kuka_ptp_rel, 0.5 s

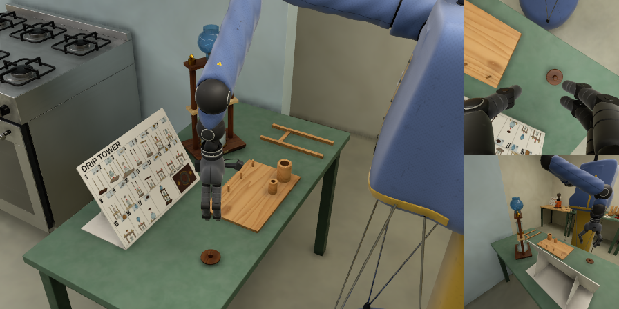R joints 101 -5 -117 103 -61 5 84, 576 218 180, -1 -1 -100, -39 92 0, 70, tips 0 -47 176, 15 46 178, -15 45 178. Torso joints 749. Base. Camera 11 1191 1136, 38 -73 -57, -89 -46 0

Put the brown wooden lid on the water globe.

PTP_REL {A1 -7.05, A2 -5.69, A3 -4.39, A4 -7.98, A5 2.64, A6 -3.57, A7 -1.56}
GRIP(70.3)
